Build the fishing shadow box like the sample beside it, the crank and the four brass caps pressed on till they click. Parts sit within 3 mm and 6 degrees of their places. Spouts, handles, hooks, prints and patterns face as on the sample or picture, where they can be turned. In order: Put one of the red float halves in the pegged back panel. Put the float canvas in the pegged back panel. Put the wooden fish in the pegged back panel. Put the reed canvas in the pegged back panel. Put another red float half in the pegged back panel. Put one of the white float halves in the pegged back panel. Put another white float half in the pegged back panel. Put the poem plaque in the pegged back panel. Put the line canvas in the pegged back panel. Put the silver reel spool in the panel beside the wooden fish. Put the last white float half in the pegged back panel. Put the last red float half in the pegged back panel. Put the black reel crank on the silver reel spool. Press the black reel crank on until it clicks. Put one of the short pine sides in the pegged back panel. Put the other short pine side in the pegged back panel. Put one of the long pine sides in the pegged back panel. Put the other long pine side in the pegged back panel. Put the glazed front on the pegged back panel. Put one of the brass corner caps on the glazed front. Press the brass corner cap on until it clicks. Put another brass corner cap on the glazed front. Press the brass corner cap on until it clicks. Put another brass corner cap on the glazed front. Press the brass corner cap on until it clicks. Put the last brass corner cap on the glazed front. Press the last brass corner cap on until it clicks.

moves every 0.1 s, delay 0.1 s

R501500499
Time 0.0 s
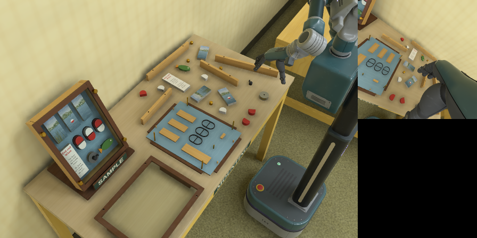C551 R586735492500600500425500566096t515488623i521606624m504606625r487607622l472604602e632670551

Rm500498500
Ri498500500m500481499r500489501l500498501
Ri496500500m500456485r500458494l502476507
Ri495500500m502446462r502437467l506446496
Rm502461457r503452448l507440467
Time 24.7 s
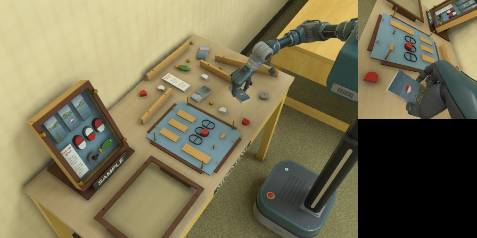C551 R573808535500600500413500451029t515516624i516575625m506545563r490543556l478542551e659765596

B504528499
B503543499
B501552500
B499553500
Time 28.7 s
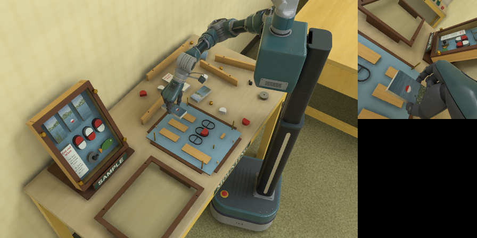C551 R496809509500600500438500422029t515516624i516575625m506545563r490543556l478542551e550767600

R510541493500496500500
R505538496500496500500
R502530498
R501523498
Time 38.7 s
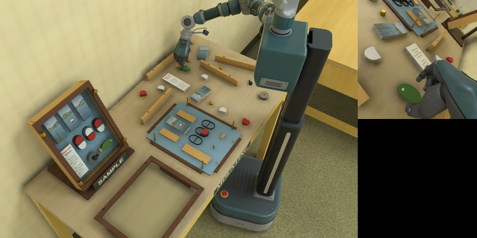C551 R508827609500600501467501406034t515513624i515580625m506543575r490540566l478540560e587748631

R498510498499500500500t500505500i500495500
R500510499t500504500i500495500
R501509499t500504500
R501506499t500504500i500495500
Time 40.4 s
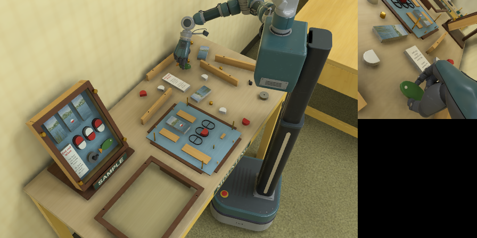C551 R509824603500600500471500404017t515524624i516569625m506543567r490540559l479540554e588745632

R523491441500484500500m500500497l500501498
R524497438500482500500
R524499438500480500500m500501498r499501499l500501499
R524500438499478500500e483510493
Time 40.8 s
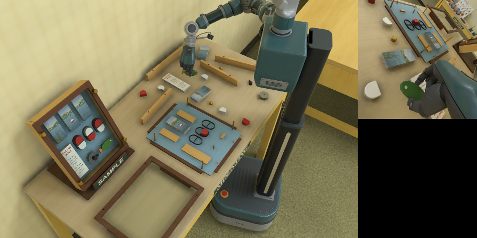C551 R518821581500600501493501400018t515524624i516569625m506544564r490541557l478541552e587747631

R525500438499478499500e478510491
R525500438500478500500m500501500r500502499e475514487
R524499437500477500500e472518483
R525500437500477500500e468520479
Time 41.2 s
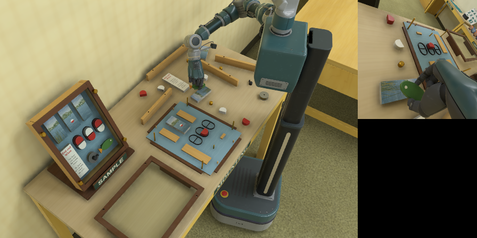C551 R527821556500600501524501403018t515524624i516569625m506545563r490543556l478542551e577753626

R524500438500477499500
R524500438500478500500
R524499438499478500500
R525500438499479500500
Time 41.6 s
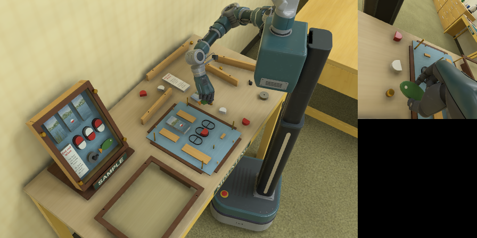C551 R536821531500600500553500415018t515524624i516569625m506545563r490543556l478542551e562761614

R525500438500480499500
R524501438500482500500
R523503441500484500500e468515448
R521506447500487500500
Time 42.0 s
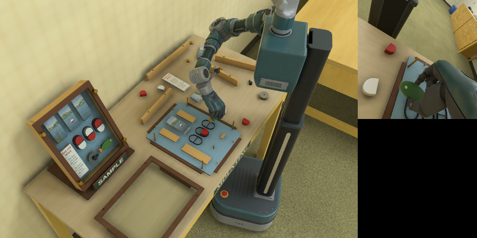C551 R546821507500600500574500433018t515524624i516569625m506545563r490543556l478542551e547769594

R517510459500490500500
R511515473
R506515487499498500500
R502509495
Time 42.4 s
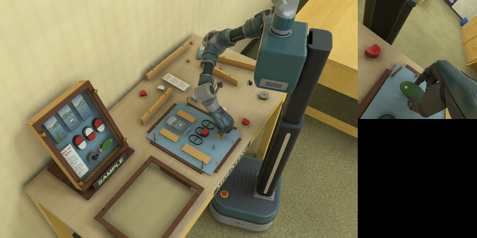C551 R551826492501600501581500442018t515524624i516569625m506545563r490543556l478542551e544773582

hold
hold
hold
R501501500499501499500
R502503500498502498500
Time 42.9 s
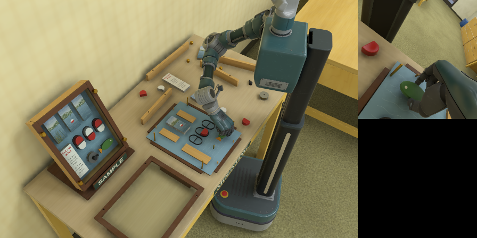C551 R551827492500600499581499442018t515524624i516569625m506545563r490543556l478542551e544774582

R501506500
R501507499
R500507499
R501507499500501500500
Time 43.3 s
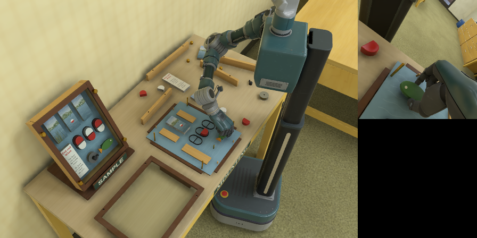C551 R552829492502600498580497441018t515523624i516569625m506545563r490543556l478542551e546775583

R501508499
R501509499t503517496
R501507499
hold
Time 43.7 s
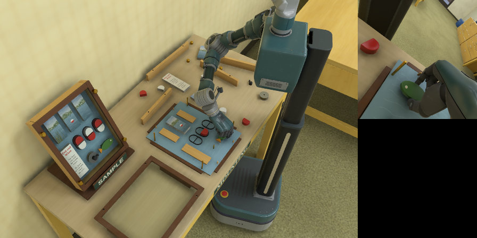C551 R552832492502600497580497440018t515523624i516568625m506545563r490543556l478542551e546776583

hold
R501502500t501513497i501488497
Rt500504499i500496499
R501501499t500499500i500501500
R501500499t500499500
R501499499t500498500i500501500
R500496499t500498500i500502500
R500487501t500495500i500506500m500499502r500499501l500499501
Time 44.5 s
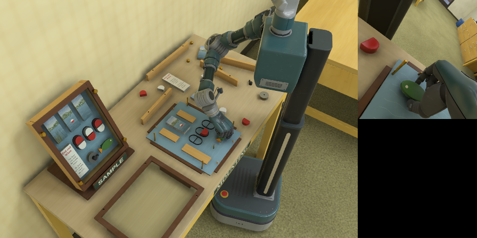C551 R552832492502600497580497440022t515521624i515571625m506545563r490543556l478542551e546776583

R499478505t500490500i500511500m500499505r500499502l500500503
R494477519500501500500t500486500i500515500m500500506r500498506l501498505
R488481535t500490500m500500506r500499504l500499503
R484488549501502500500m500500505r500497504l501498503
